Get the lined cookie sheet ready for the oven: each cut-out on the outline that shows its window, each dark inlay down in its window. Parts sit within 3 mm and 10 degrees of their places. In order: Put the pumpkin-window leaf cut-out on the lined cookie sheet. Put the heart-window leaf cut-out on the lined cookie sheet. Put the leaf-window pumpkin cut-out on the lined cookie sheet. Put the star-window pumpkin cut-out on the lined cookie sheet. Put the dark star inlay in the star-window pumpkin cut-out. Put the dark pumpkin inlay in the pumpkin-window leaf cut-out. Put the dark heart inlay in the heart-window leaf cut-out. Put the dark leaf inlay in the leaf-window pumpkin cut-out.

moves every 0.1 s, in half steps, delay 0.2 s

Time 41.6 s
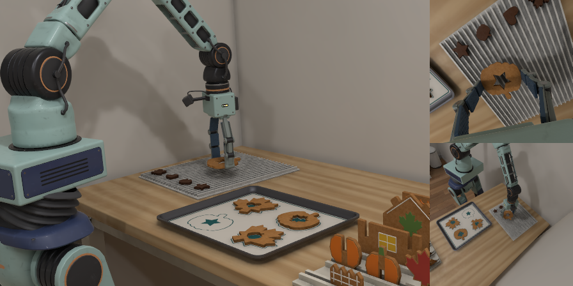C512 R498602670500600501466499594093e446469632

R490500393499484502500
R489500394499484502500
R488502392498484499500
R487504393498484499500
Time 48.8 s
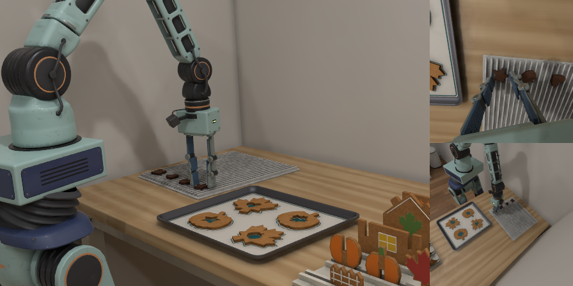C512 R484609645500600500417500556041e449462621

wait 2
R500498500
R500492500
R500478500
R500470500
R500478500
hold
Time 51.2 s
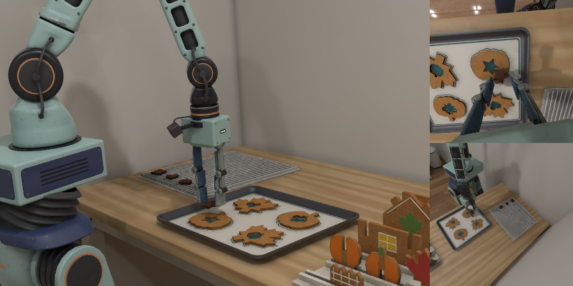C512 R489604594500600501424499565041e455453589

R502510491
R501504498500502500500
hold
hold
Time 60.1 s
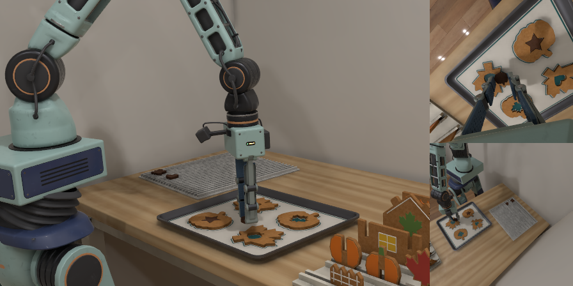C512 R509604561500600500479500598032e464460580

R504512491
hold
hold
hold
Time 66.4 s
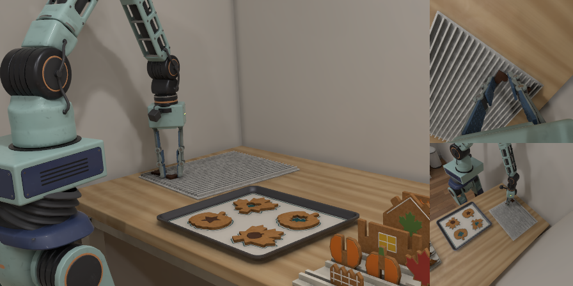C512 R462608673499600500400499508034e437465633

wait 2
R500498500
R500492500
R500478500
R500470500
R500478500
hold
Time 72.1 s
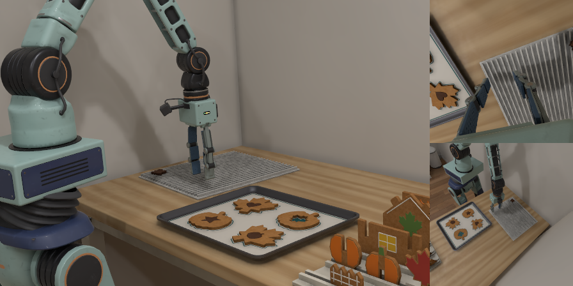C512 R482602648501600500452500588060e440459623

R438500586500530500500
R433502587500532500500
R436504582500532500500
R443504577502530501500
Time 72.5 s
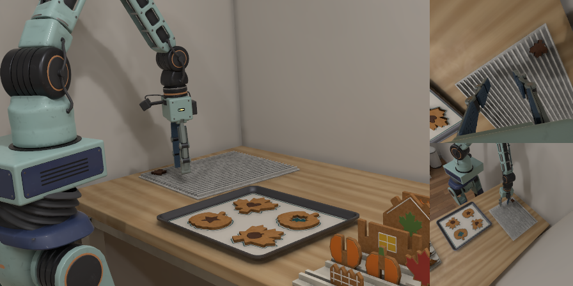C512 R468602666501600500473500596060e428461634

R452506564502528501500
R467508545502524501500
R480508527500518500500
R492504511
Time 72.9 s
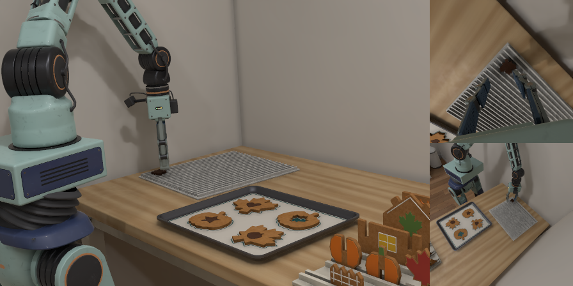C512 R457603681501600500493500600060e417466642

hold
hold
hold
R500510500502496501500
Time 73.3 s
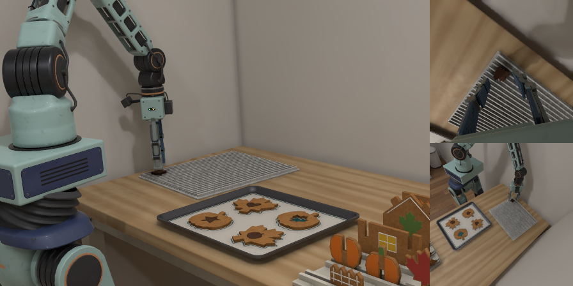C512 R453604686501600500504500600060e414468644

R502518501502490501500
R503520500
R502516501
R500510500
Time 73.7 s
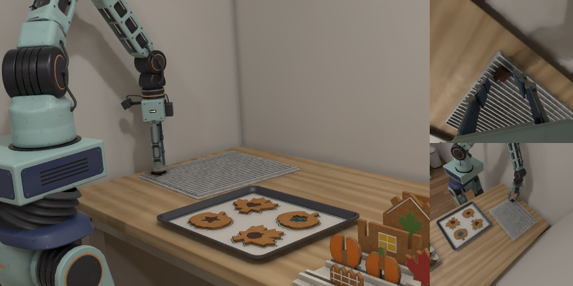C512 R453605686500600500502500600060e416468644

R500506500
hold
hold
R500500500500500500483
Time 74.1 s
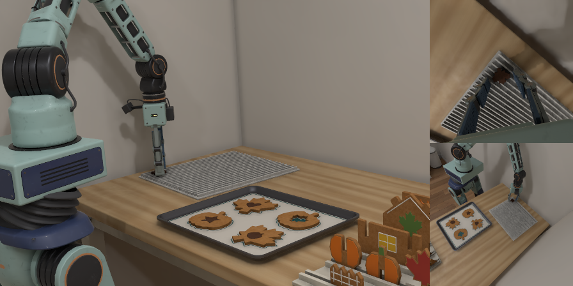C512 R454608686500600501499499600060e417470645

hold
hold
hold
hold
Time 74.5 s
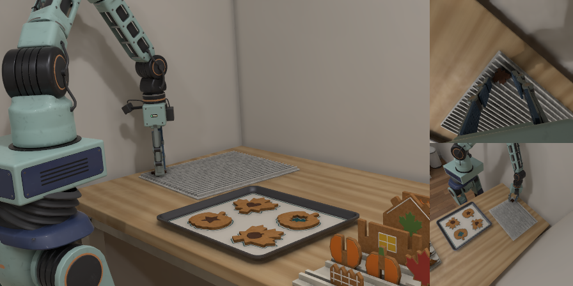C512 R454609686500600501499499600047e417470645

hold
hold
hold
hold
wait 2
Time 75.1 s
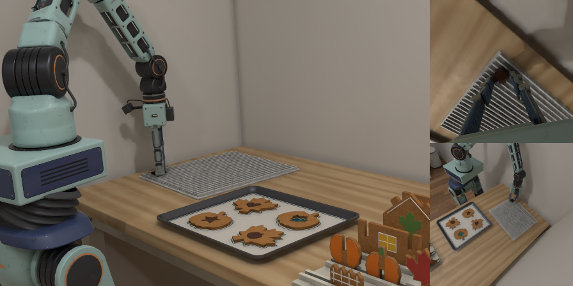C512 R454609686500600501499499600043e417470645

R500496500
R500490500
R500480500
R500472500
R500478500
hold
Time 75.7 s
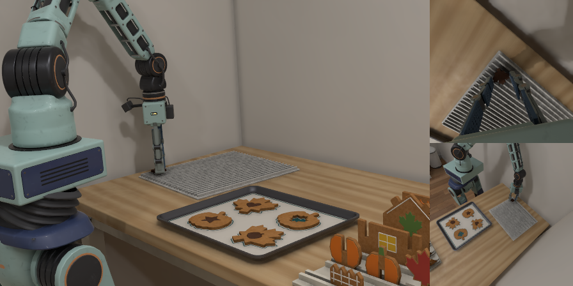C512 R454607686500600501499499600043e416469644

hold
hold
R508496489500498500500
R520492473500496500500
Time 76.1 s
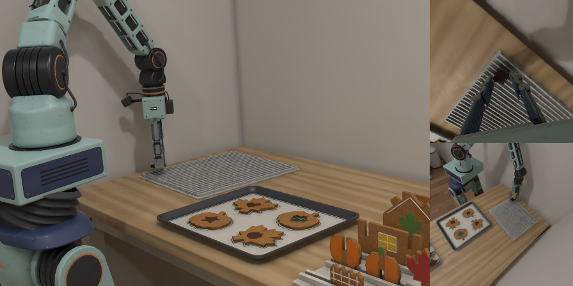C512 R454604686500600501499499600043e415467643

R541490448500492500500
R558490426500492500500
R567492413500492500500
R568494411500490500500
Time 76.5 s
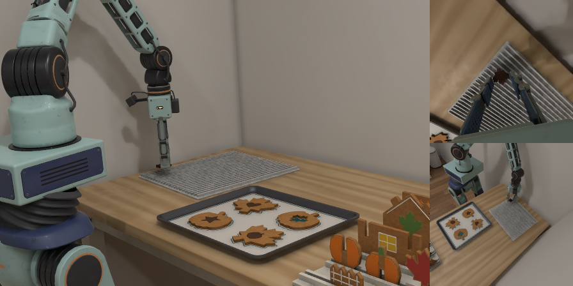C512 R460602678500600501495499600043e419465640

R570496410500490500500
R570496410500492500500
R570498410497492500500
R571498408497490500500
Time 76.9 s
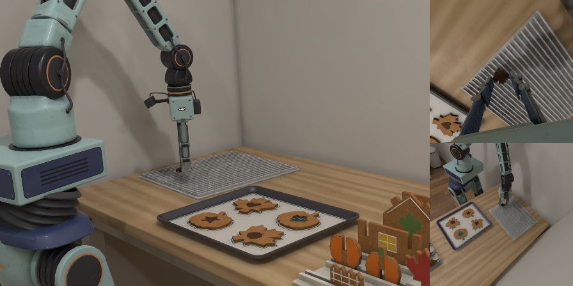C512 R473601661500600501489499599043e430460631

R570500410498490499500
R571500408498492499500
R571500408498492499500
R568502411500492500500
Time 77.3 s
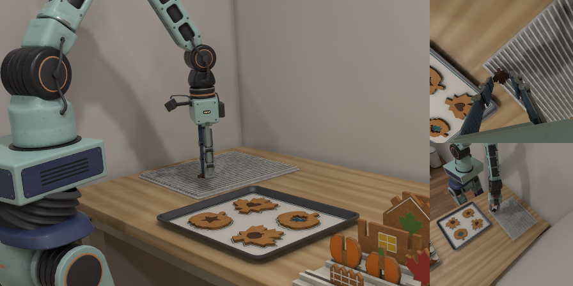C512 R488601641500600501482499598043e442459622

R570502410500492500500
R568502411498492499500
R568504411498492499500e542516464
R568506411500492500500e544518461
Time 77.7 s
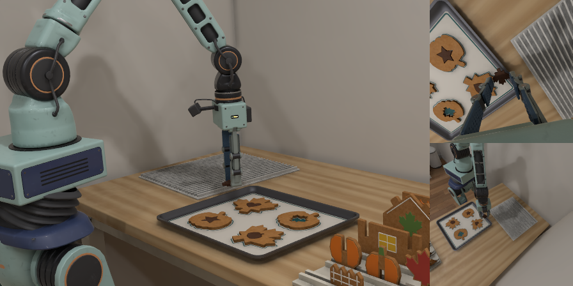C512 R505601619499600501476499597043e453460612

R570506410500490500500
R570506410498490499500
R568508411500492497500
R570512412500492497500
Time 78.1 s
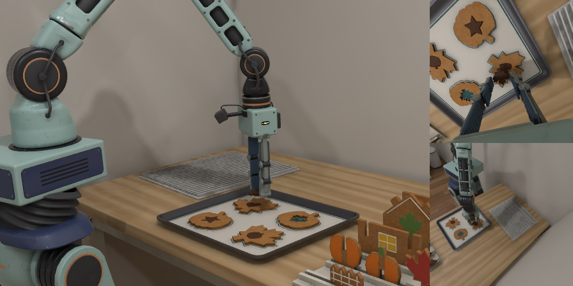C512 R519602599499600500469499595043e463464603

R561514421498492499500
R552516434498492499500
R535518456501492498500
R518516476
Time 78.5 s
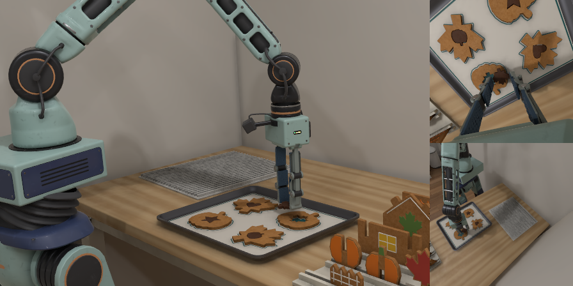C512 R533605581499600500463500593043e473470592

R506510492498498499500
hold
hold
hold
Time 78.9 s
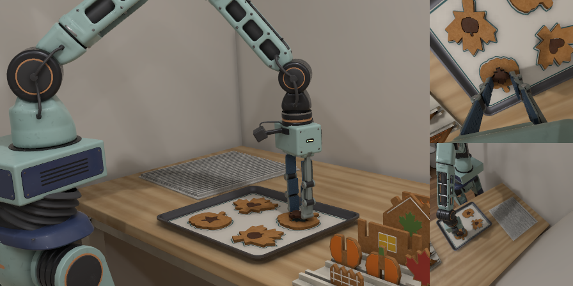C512 R537607577500600500460500592043e477475588

R502502497
R502506497500498500500
R502508497
R500506500
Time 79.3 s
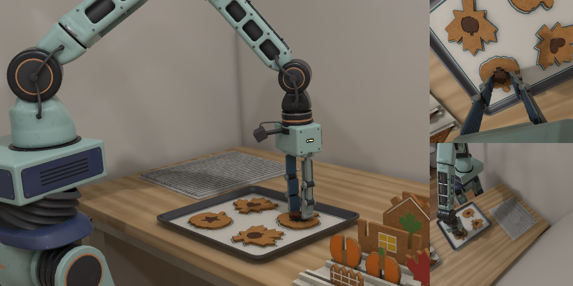C512 R537608576500600500460500592043e477475588

R500504500
R499502502500500500507
hold
R500500500
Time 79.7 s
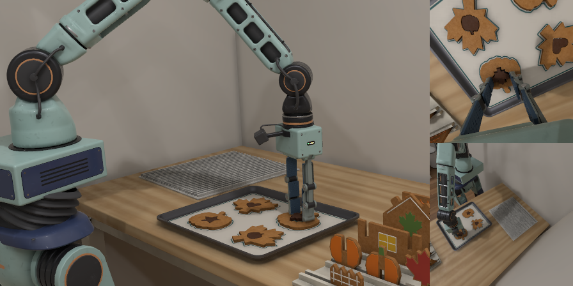C512 R537609576500600500459500591043e478476588

hold
hold
hold
R500492500
R500478500500500500540
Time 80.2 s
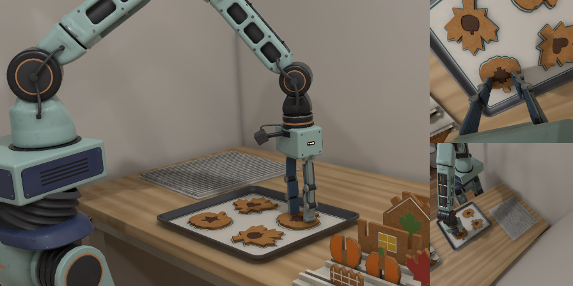C512 R537609576500600500459500591050e478476588

R494456501500500500540
R489436502500500500540
R482420501500500500540
R473412503502500501529
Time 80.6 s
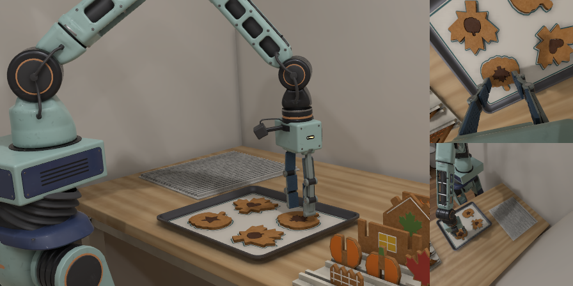C512 R537606576500600500459500591054e476473588

R466412505
R462410504
R456412505
R456414505
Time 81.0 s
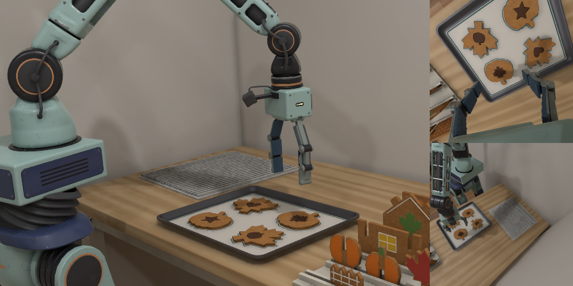C512 R532586577500600501459499591100e464460588

R459426505
R462436504
R472460504
R483478502
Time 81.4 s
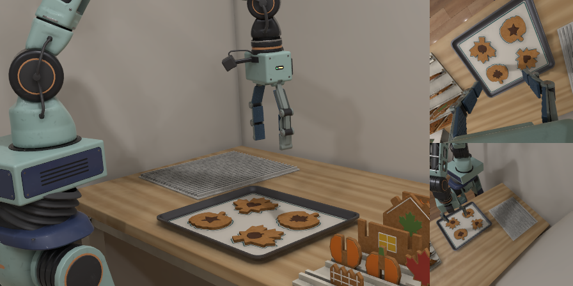C512 R522568578501600501459500591100e449449586

R492492501
hold
R500500500
hold
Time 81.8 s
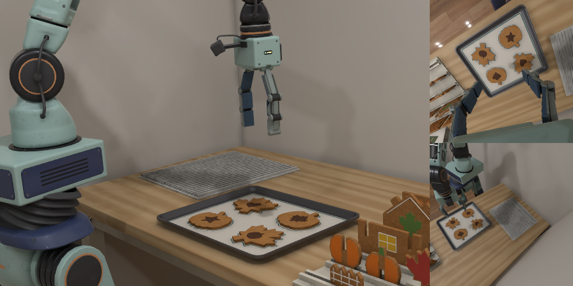C512 R518562578500600501459499591100e443446586

hold
hold
hold
hold
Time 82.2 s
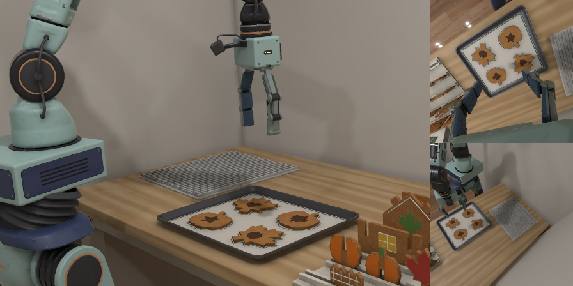C512 R518562578500600501459499591100e443446586

hold
hold
hold
hold
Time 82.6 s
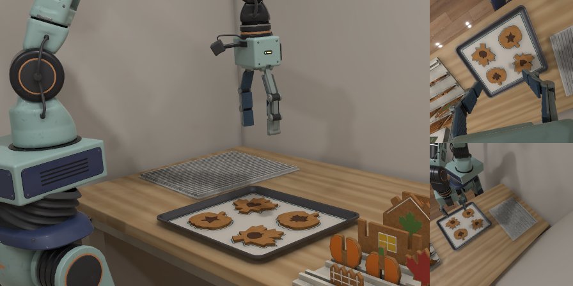C512 R518562578500600501459499591100e443446586

hold
hold
hold
hold
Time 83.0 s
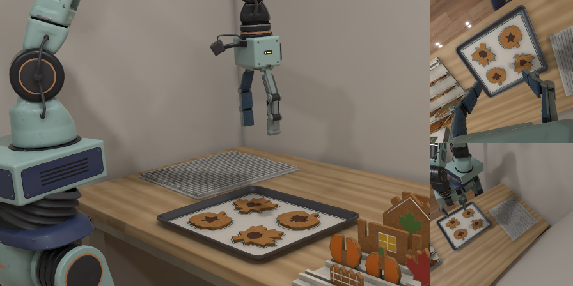C512 R518562578500600501459499591100e443446586

done
